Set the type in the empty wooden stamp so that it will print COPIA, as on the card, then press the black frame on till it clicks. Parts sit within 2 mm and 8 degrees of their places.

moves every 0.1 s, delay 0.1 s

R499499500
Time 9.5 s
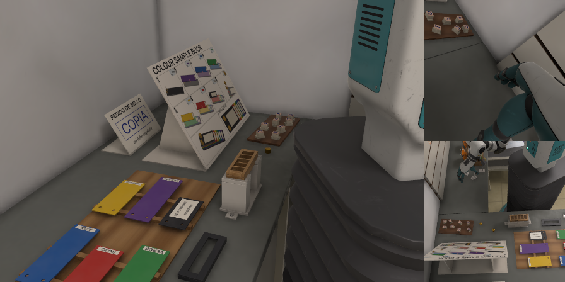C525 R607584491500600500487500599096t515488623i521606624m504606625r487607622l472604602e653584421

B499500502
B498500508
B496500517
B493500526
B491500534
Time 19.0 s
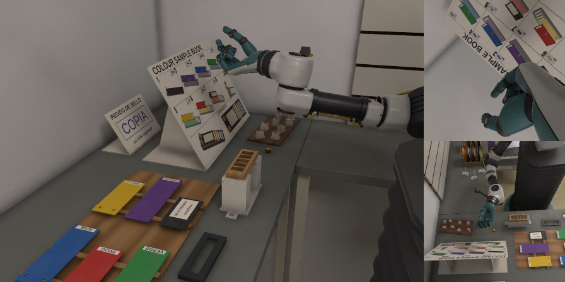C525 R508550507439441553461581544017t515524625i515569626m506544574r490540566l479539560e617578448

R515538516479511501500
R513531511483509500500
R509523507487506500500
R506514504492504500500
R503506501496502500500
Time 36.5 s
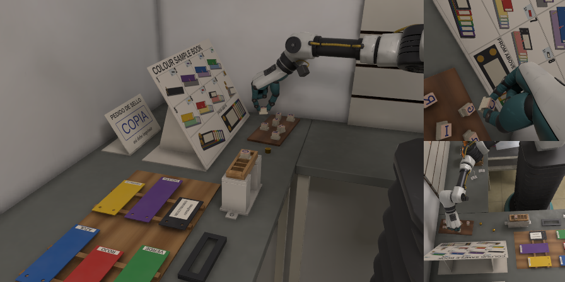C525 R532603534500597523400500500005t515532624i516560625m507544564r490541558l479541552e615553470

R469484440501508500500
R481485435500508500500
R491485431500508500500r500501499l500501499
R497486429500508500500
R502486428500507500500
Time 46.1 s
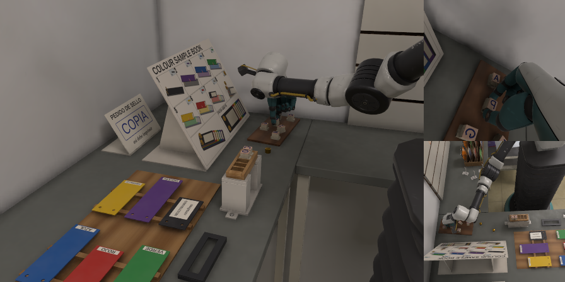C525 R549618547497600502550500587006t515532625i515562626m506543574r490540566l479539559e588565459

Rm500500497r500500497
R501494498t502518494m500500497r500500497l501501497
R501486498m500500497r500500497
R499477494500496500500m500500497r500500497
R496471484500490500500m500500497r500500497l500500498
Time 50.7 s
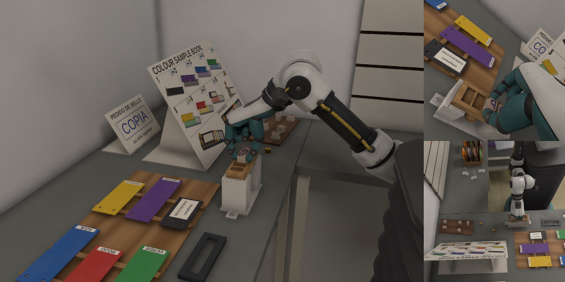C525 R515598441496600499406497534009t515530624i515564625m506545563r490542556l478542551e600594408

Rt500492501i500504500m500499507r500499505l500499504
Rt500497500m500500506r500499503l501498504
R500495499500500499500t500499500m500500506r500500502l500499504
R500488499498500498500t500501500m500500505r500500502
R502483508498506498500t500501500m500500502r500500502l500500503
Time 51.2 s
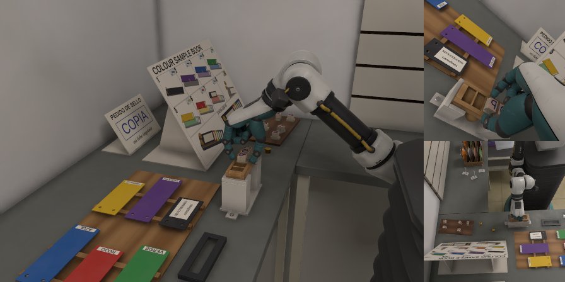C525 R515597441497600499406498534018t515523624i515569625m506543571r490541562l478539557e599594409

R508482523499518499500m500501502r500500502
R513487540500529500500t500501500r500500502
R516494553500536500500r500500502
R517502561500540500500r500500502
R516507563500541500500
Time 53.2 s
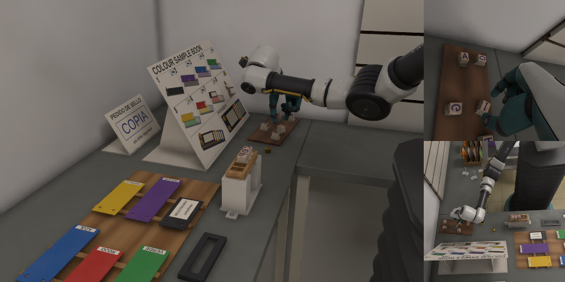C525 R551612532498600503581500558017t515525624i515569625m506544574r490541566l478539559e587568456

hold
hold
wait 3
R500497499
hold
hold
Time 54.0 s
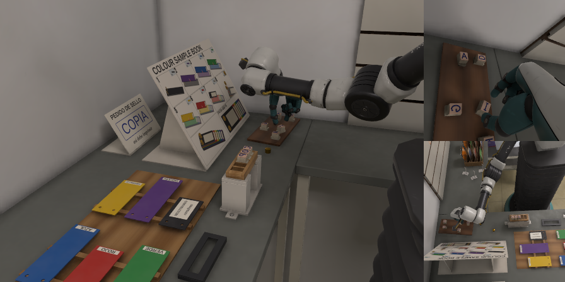C525 R551612532499600503581499558017t515525624i515569625m506544574r490541566l478539559e587568456

hold
R502502499
R502506499
R502509499
R501509499
R501507499
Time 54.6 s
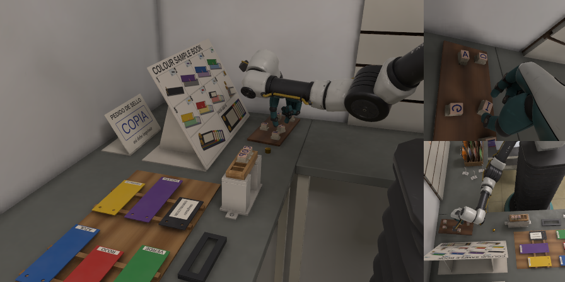C525 R552615532499600503581499558017t515525624i515569625m506544574r490541566l478539559e586568455

R500505498
R500502498
hold
R501498499
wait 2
Rt500504500i500496500
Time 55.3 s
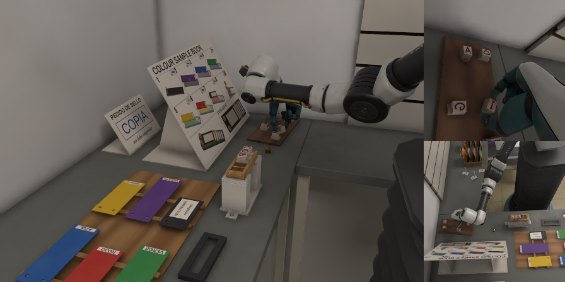C525 R552618532499600503581499558017t515525624i515569625m506544574r490541566l478539559e586568454

hold
Rt500504500i500496500
Rt500504500i500495500
Rt500504500
Ri500495500
Rt500499500i500499500
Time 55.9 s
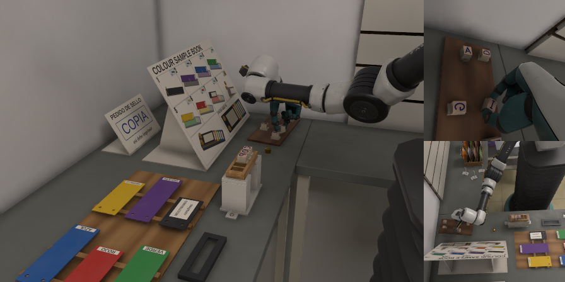C525 R552618532499600503581499558007t515531624i516563626m506544574r490541566l478539559e586568454

Rt500506498i501493498m500500499r500500499
Rt501513496i502488496m500500497r500500497l501500498
Rt501518494i502484494
R501494498t501516495m500500497r500500497l501501497
R501487498i503484494m500500497r500500497
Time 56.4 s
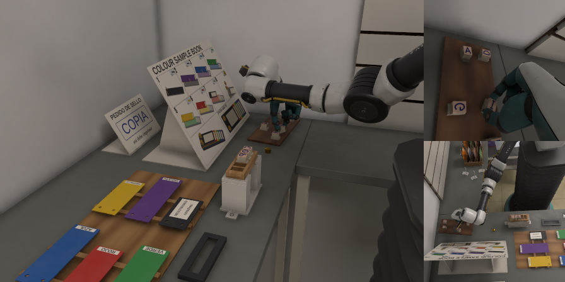C525 R552617532499600503581499558005t515532624i515561625m507544571r490541563l479539557e586568455

R495477495500494500500t502516495m500500497l501500498
R486467488500485501500m500500497r500500497l500500498
R474466475500475500500m500500497l500500498
R463472460500467500500
R458479448499462500500m500500497r500501497l500501498
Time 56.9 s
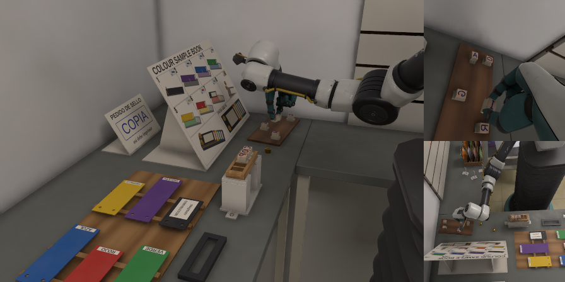C525 R542605523497600503560499580005t515532624i517561625m507544567r490540559l479540554e592572453

R460481442500460500500
R466482438500459500500m500500497l500501498
R473482435499458500500
R478482433499458500500m500501498r499501499l500501499
R482482431499458501500
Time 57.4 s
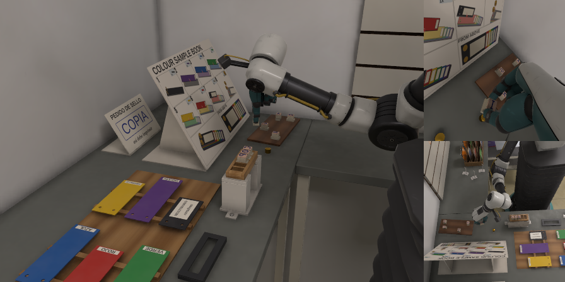C525 R526596493497600500493499600005t515532624i517561625m507544563r490542557l478541551e598582441

R484483429499458501500
R486484429499458500500
R485488428499457500500
R485494428499458500500
R484497432499460500500
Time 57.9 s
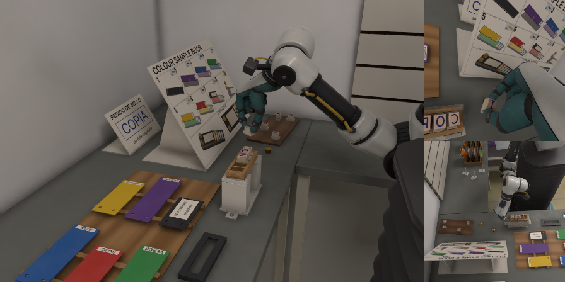C525 R520589458498600498429500570006t515532624i517561625m507545562r490542556l478542551e597591421

R483499438499463500500
R485501453500472501500
R489505470500482501500
R494505485499491500500t503516495r500501499
R498503494499496500500
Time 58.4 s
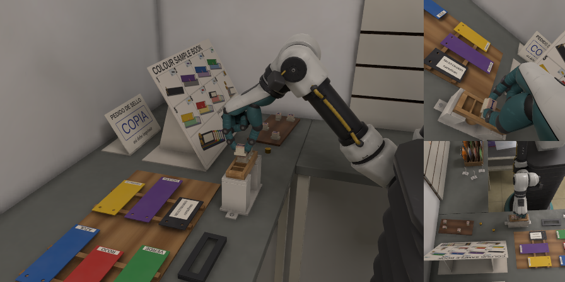C525 R514591437499600497406500534006t515532624i517561625m507545562r490542556l478542551e591593403

hold
hold
hold
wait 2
R499499499
hold
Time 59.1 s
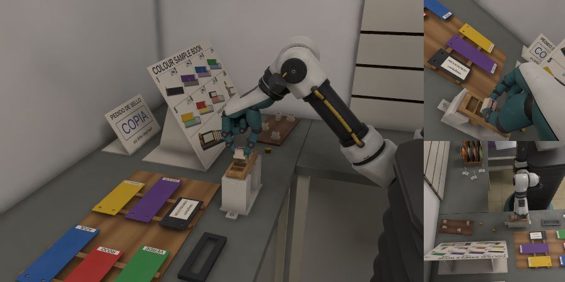C525 R514591437498600497406500533006t516532624i517561625m507545562r490543556l478542551e591593403

hold
R500499498
hold
hold
R500503499501502500500
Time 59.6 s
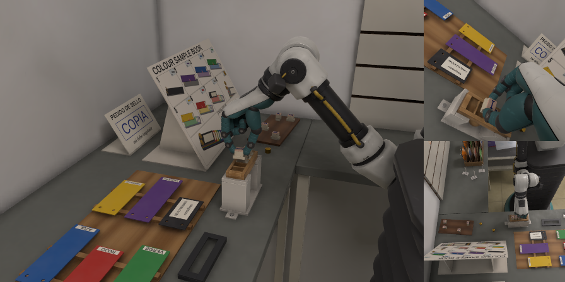C525 R514592437498600497406500534006t516532624i517561625m507545562r490543556l478542551e591593403

R501508498502503500500
R501509498502502500500
R501507498t503517495i502485495
R500505499
R500504499
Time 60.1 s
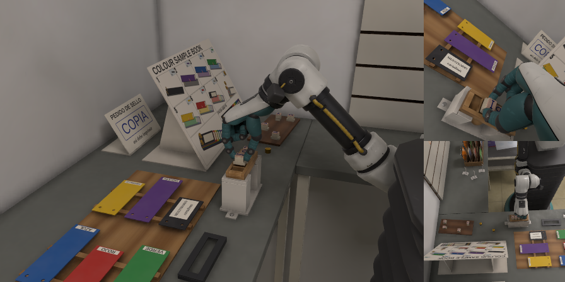C525 R514596437498600499407499536005t517533624i517561625m507545562r490543556l478542551e593594399

R499503499
R500503499
R500504498
R500505498
R499503499
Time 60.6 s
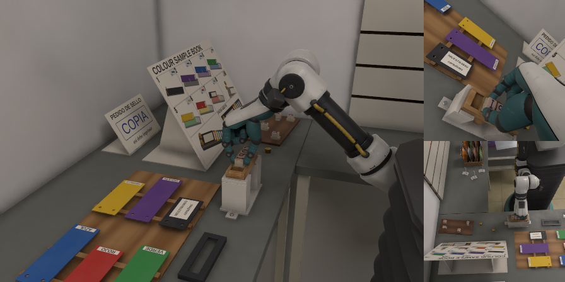C525 R514598437498600499407499536005t517533624i517561625m507545562r490543556l478542551e595594399

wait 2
Rt501512496i501488496
Rt500504499i500496499
Rt500499500i500501500
Rt500497500i500503500
Rt500495500i500505500
Rt500493500i500507500m500499505r500498504l501498503
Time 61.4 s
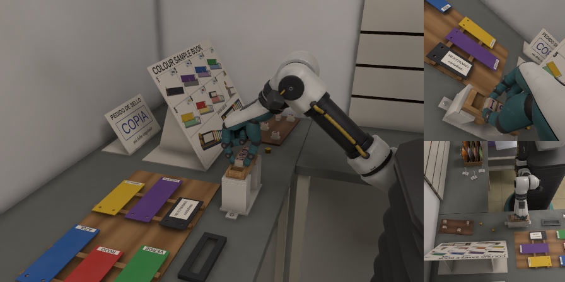C525 R514598437498600499407499536009t516531624i516563625m507545562r490543556l478542551e595594399

Rt499494500i499507500m500498507r500499504l500499503
Rt499497500i498508500m500499508r500498507l501498505
R500497499i499501500m499500506l500499503
R500490499499500500500m499500505r500500504
R501483502498502500500t500501500i500498500m500500502r500500502l500500502
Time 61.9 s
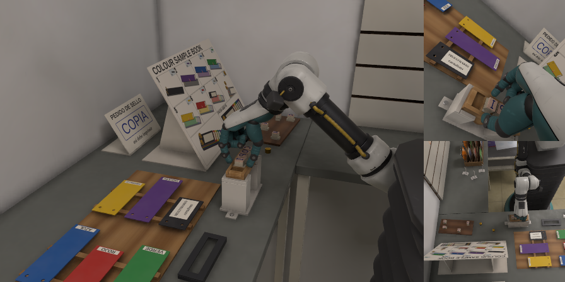C525 R514598437498600499407499536018t515524624i515571625m506543572r490540563l478540556e594594399

R506482519498508500500i500498500m500500502r500500502
R512485538498515500500r500500502
R517491553498519501500l500500502
R520498559498521502500r500500501
R520503562498522502500
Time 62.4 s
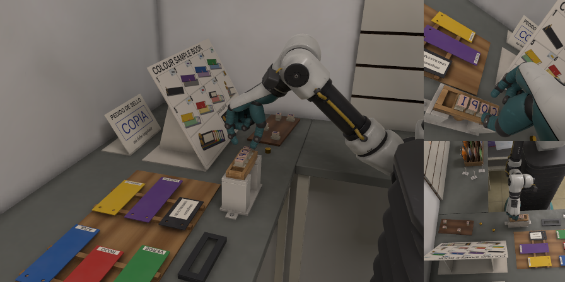C525 R519592453497600496416500555016t515525624i515569625m506543574r490541566l478540559e605589429

R520505563498523502500
R519507564498524502500
R520510567499525502500
R520511570499526502500
R521511571499526503500
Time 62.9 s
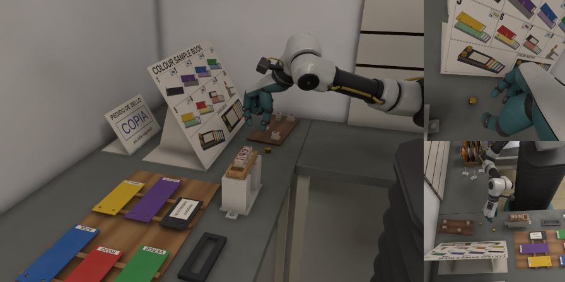C525 R528596486492600494445500583016t515525624i515569625m506543574r490540566l478540559e626565460

R522511570500526503500
R523511569500526503500
R523512569500526503500
R524511569500526503500
R525512568501526502500
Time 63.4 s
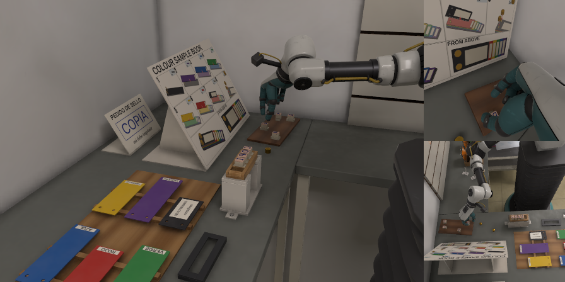C525 R539603522485599498486500599016t515525624i515569625m506543574r490540566l478540559e625556467

R526512566501525501500
R525512560501524501500
R523511551501521500500
R518512539501517500500
R511512524501511499500
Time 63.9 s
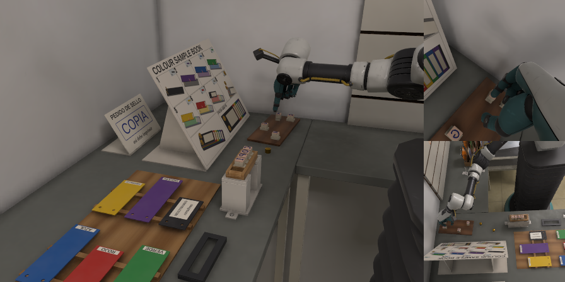C525 R552608554483598504526501596016t515525624i515569625m506543574r490540566l478540559e605560466

R505510510501506499500
R501505501
hold
hold
hold
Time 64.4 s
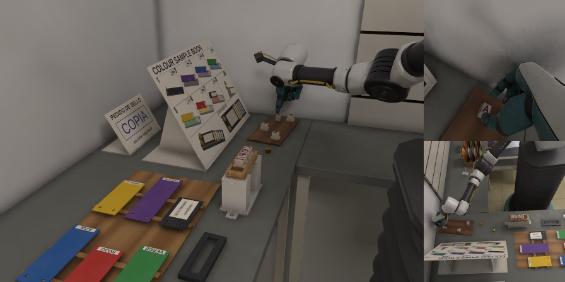C525 R554612559484598506534500594016t515525624i515569625m506543574r490540566l478540559e600561465

hold
hold
hold
R500498497
hold
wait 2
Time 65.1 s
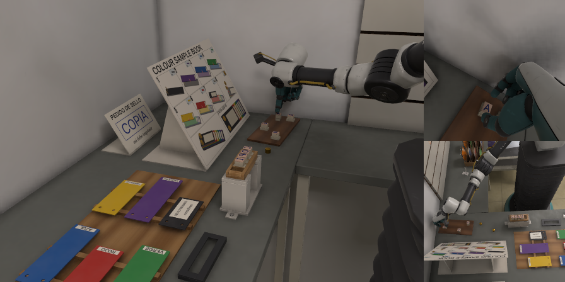C525 R554612559484598506534500594016t515525624i515569625m506543574r490540566l478540559e600561465

R501501499
R501505499
R501508498
R501509498
R501507498
R501505498
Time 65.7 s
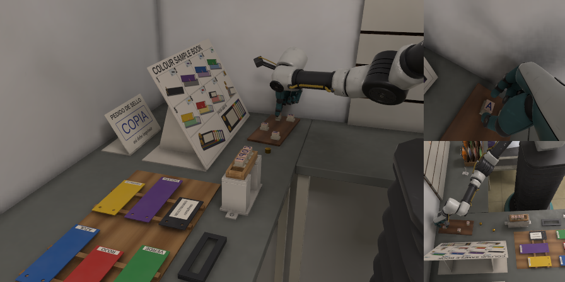C525 R554616559484599506534500594016t515525624i515569625m506543574r490540566l478540559e598562463

hold
hold
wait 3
R501498499
hold
hold
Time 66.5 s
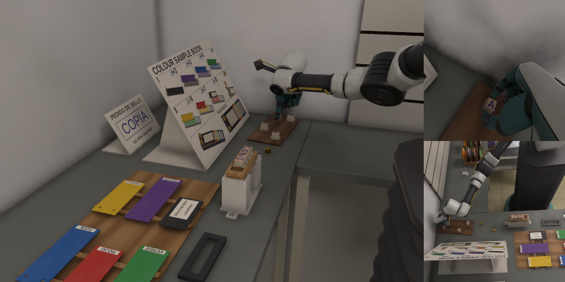C525 R554618559484598506534500594016t515525624i515569625m506543574r490540566l478540559e597562463

R501497498
hold
hold
Rt500504500i500495500
hold
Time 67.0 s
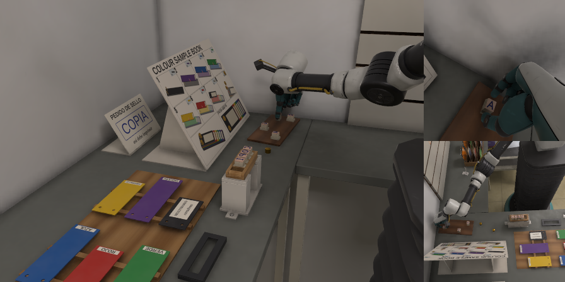C525 R554618559484598506534500594015t516526624i515568625m506543574r490540566l478540559e597562463

Rt500504500i500495500
Rt499504500i500495500
Ri500495500
Rt499503500i500495500
Rt500502499i500497499
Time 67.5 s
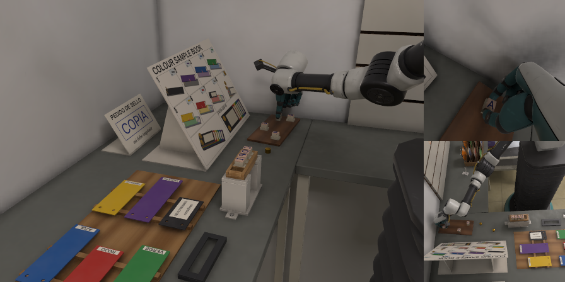C525 R554618559484598506534500594007t515530624i515562626m506543574r490540566l478540559e597562463

Rt501509498i501491497m500500498r500500498l501500499
Rt502515495i503485494m500500497r500500497l501500497
Rt502517494i503484494m500500497
R500497498t502518494i503484494m500500497r500500497
R500490498t502517495m500500497r500500497l501501498
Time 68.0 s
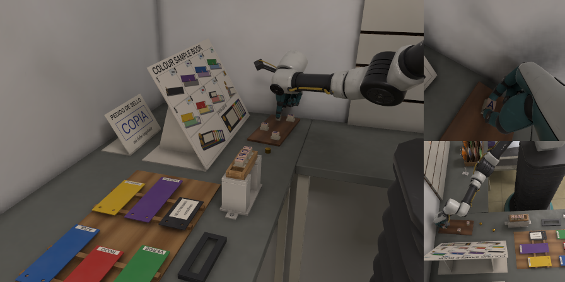C525 R554618559484599506534500594005t515532624i516560625m506544571r490540563l479540557e597562463

R500482497500499500500m500500497l501501498
R495471489500494500500m500500497r500500497l500500498
R488465477500488500500m500500497l500500498
R479470460500483500500
R472479446500479500500m500500497r500501497l500501498
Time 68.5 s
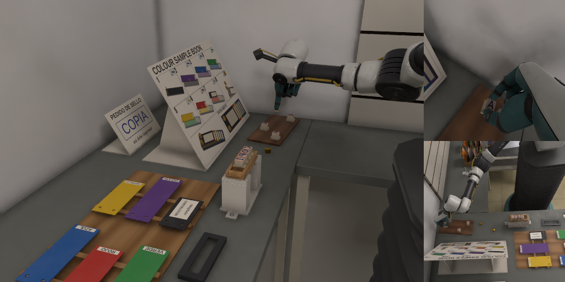C525 R549606551483599505520499598005t515532624i516560625m506544566r490540559l479540553e610560466

R468485438499477500500
R467486435499476500500
R469486434499476500500t503517495m500501498r500501499l500501499
R470487434499476500500
R472486433498475500500
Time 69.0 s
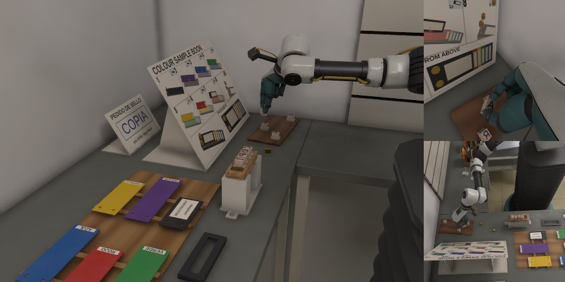C525 R534599520484599498481499598006t516532624i516560625m506545563r490542557l478542551e623558466

R473486432498475501500r499501499
R474486432499476501500
R476487432499476500500
R477486431499476500500
R478486431500476500500
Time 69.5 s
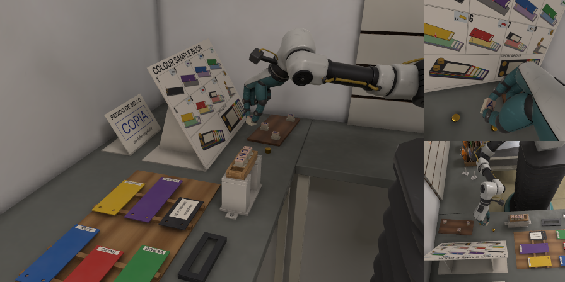C525 R523593486486599490443500582006t516532624i516560625m506545563r490542556l478542551e622567459

R480488430500476500500
R482490429499476500500
R484493429499476500500
R485497429500477500500
R488499434500478500500
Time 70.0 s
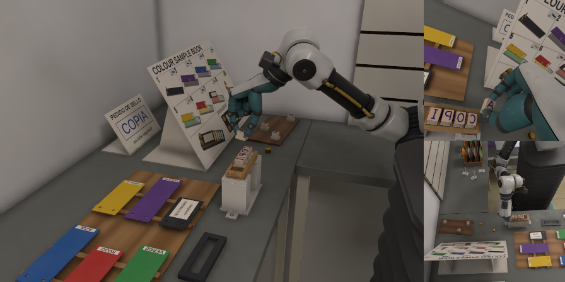C525 R515589451490598486415499553006t516532624i516560625m506545563r490542556l478542551e603589430

R490500442500481500500
R494502460500487500500
R497505476500492500500
R499504489
R500502496499499499500
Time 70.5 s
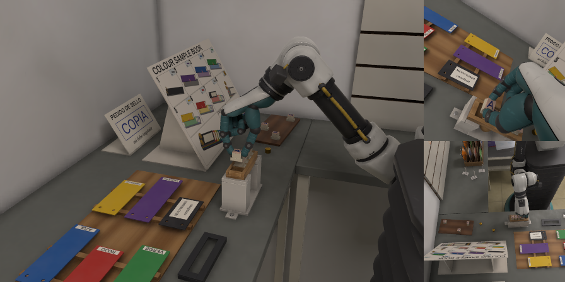C525 R512591433493599484406499534006t516532624i516560625m506545563r490542556l478542551e594594407

hold
hold
hold
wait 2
R499499500
hold
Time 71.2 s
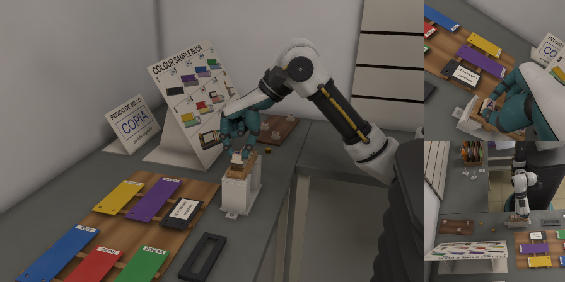C525 R512591432494598483406500534006t516532624i516560625m506545563r490542556l478542551e594594407

hold
hold
R500504499501501500500
R500508499502503499500
R500509499
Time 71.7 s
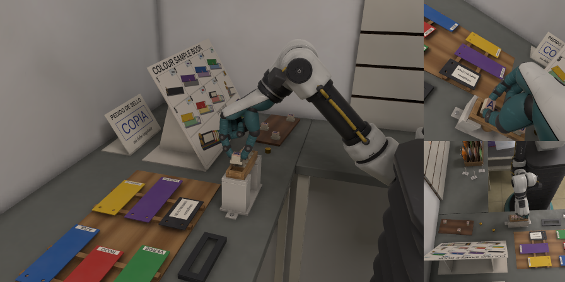C525 R512593433494599484406500535006t516532624i516560625m506545563r490542556l478542551e594594405

R500506499501501500500
R500505499
R500504499
R500503499
R500503499
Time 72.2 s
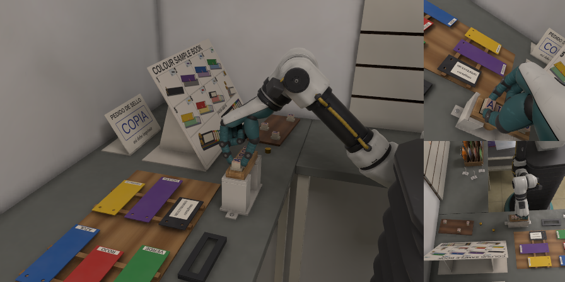C525 R512596433494599485407500536006t516532624i516560625m506545563r490542556l478542551e596594404

R500504499
R500505499i502485495r500501500
hold
hold
hold
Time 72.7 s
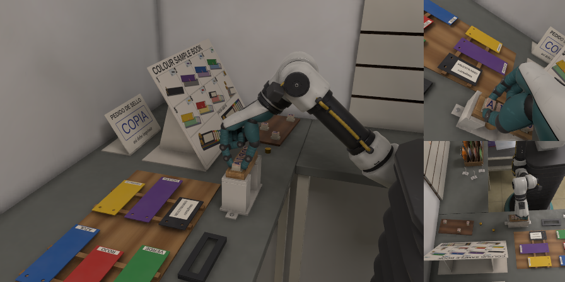C525 R512598433494599485407500536006t516531624i516560625m506545563r490543556l478542551e597594404

Rt501513496i501488496
Rt500504499i500496499
Rt500499500i500501500
Rt500497500i500503500
Rt500495500i500505500
Rt500483500i500518500m500499505r500498503l501498503
Rt499479500i499522500m500499504r500499503l500499503
Rt499484500m500498508r500498507l501498505
